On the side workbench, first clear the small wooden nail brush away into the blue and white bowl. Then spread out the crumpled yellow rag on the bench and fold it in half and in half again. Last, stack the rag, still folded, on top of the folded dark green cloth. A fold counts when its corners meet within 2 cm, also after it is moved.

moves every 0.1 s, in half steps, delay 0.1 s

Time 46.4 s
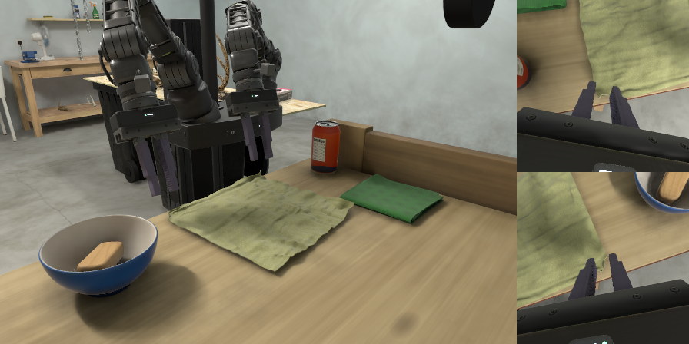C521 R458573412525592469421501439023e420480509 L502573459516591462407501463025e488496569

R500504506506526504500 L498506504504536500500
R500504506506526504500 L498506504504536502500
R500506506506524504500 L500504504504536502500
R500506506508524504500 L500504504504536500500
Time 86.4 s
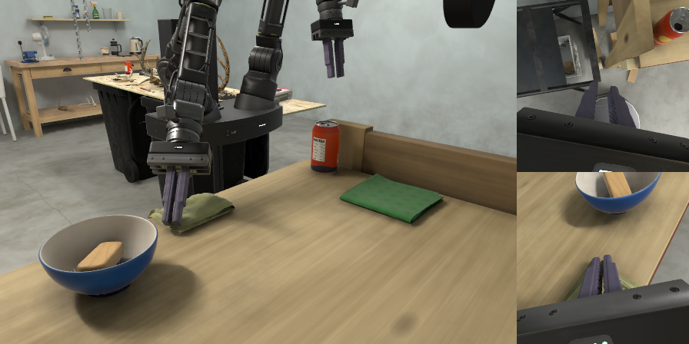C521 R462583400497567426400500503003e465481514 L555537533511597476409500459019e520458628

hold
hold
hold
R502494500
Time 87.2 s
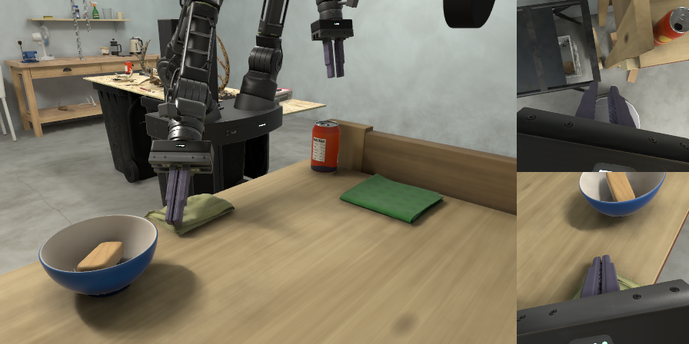C521 R464582399497567426400500503002e466481514 L555537533511597476409500459019e520458628

R514500488
R510502490
R506502494
hold
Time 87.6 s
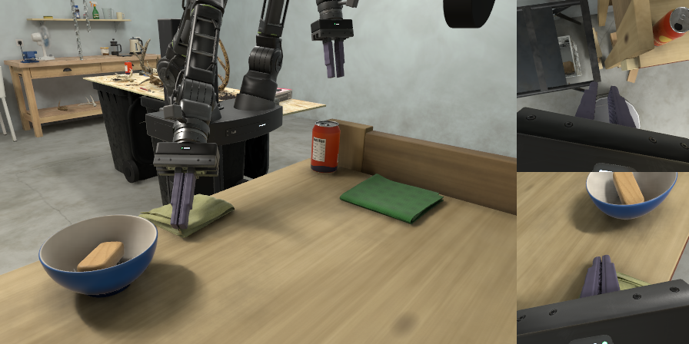C521 R467582396497567426400500503002e468483513 L555537533511597476409500459019e520458628

hold
hold
R500498502500500500515
hold
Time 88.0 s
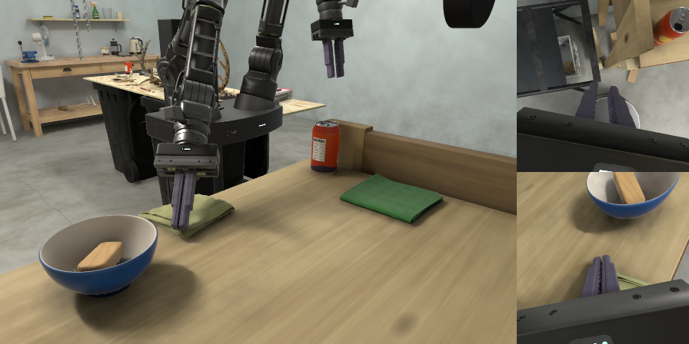C521 R467582396497567426400500503002e468484513 L555537533511597476409500459019e520458628

hold
hold
hold
hold
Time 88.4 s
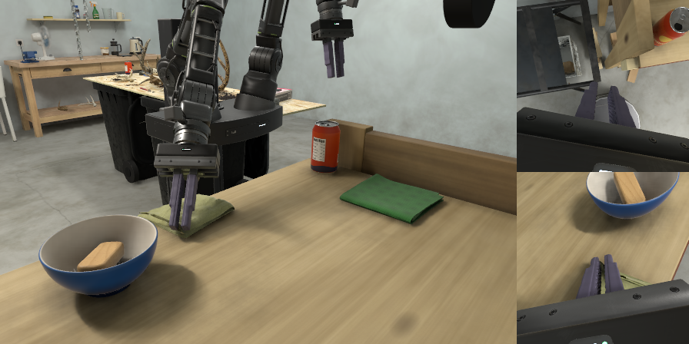C521 R467582396497567426400500503013e468484513 L555537533511597476409500459019e520458628

hold
hold
hold
hold
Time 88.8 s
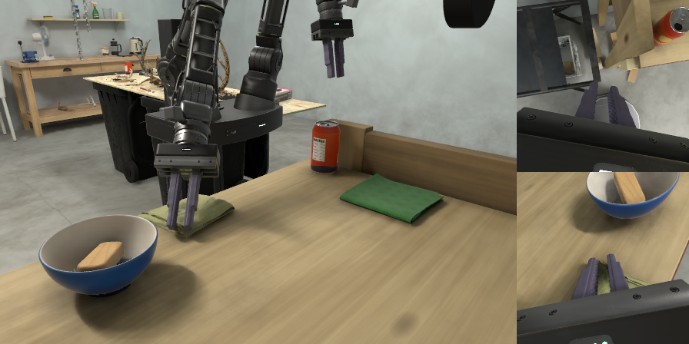C521 R467582395497567426400500503017e468484512 L555537533511597476409500459019e520458628

hold
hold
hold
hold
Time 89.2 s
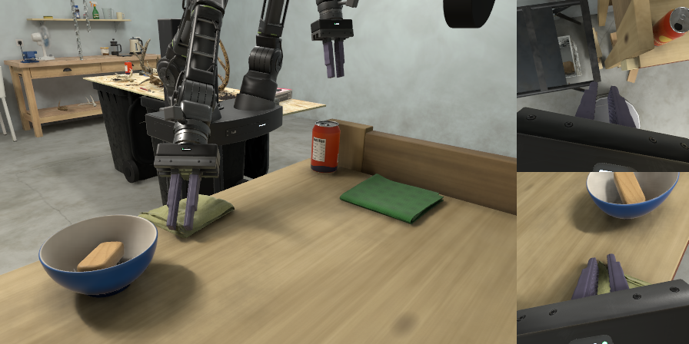C521 R467582395497567426400500503017e468484513 L555537533511597476409500459019e520458628

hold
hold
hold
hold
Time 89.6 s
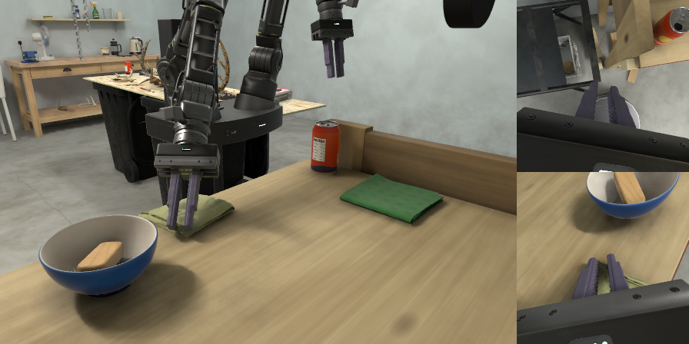C521 R467582395497567426400500503017e468484513 L555537533511597476409500459019e520458628

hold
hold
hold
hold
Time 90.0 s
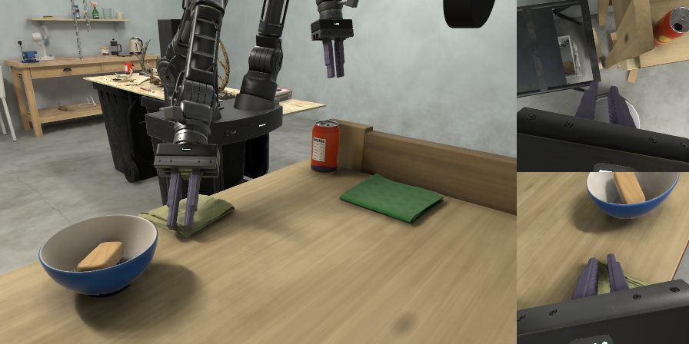C521 R467582396497567426400500503017e468484513 L555537533511597476409500459019e520458628

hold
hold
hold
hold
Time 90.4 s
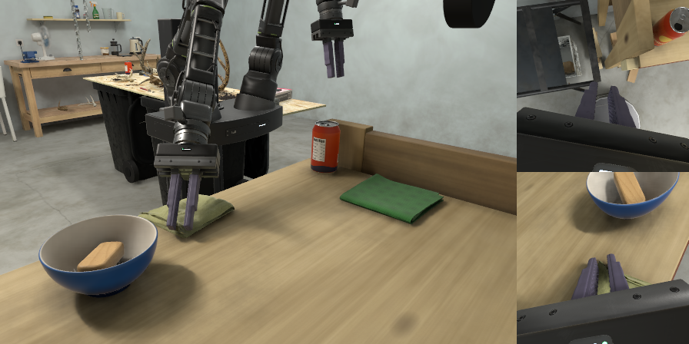C521 R467582396497567426400500503017e468484513 L555537533511597476409500459019e520458628

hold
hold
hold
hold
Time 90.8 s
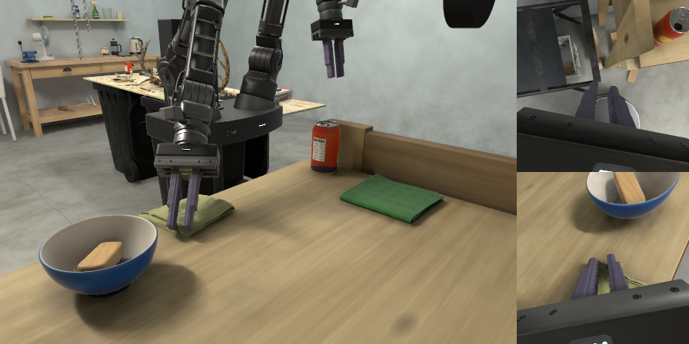C521 R467582396497567426400500503017e468484513 L555537533511597476409500459019e520458628

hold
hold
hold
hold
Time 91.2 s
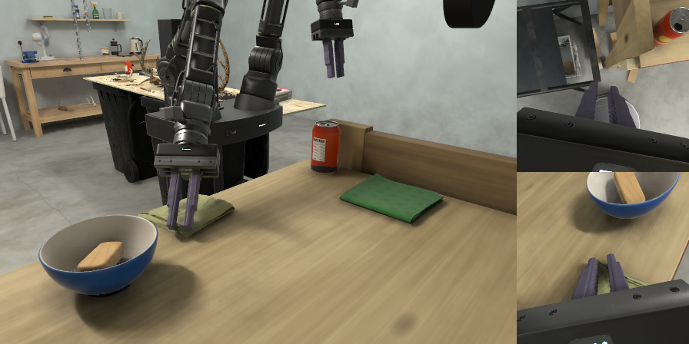C521 R467582396497567426400500503017e468484513 L555537533511597476409500459019e520458628

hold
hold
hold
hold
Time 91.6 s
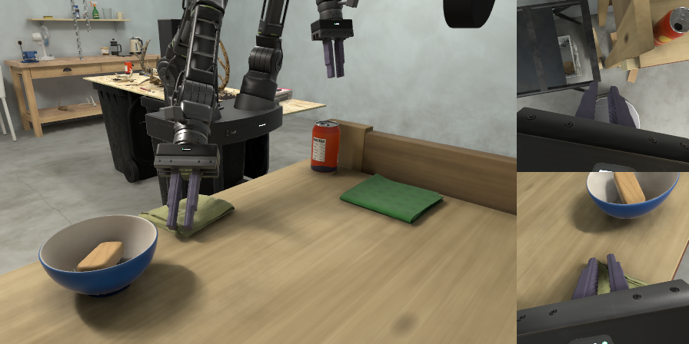C521 R467582396497567426400500503017e468484513 L555537533511597476409500459019e520458628

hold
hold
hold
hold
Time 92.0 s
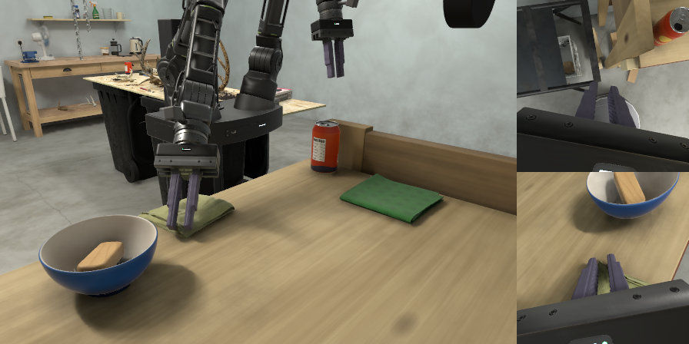C521 R467582396497567426400500503017e468484513 L555537533511597476409500459019e520458628

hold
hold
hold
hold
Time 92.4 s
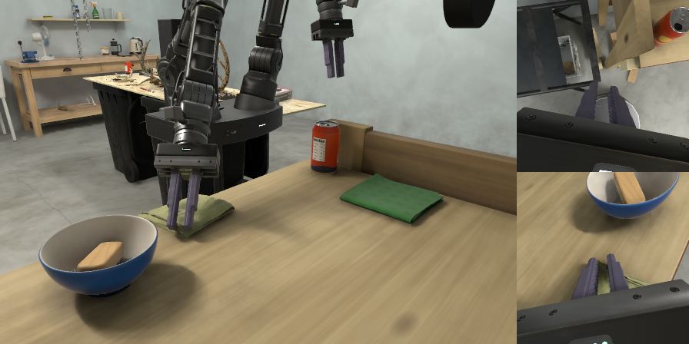C521 R467582396497567426400500503017e468484513 L555537533511597476409500459019e520458628

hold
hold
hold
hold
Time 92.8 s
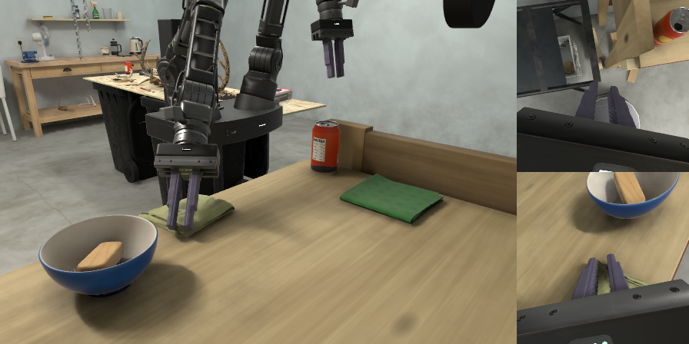C521 R467582396497567426400500503017e468484513 L555537533511597476409500459019e520458628

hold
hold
R500488502
R500476502
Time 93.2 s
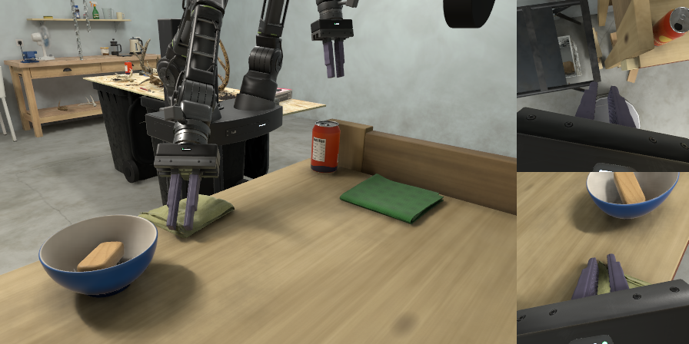C521 R467582396497567426400500503017e468484513 L555537533511597476409500459019e520458628

R496466504500498494500
R492466508500498488533
R486476514502498480500
R484484518504496474500
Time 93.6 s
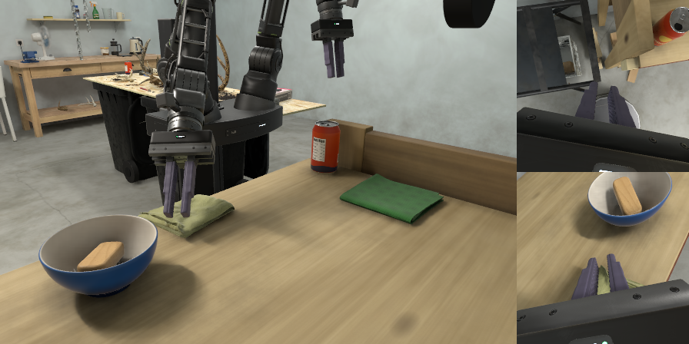C521 R466576397502567426400506502018e462479514 L555537533511597476409500459019e520458628

R482486516502494474500
R486490514502494476500
R490492514502496476500
R490492514502496478500
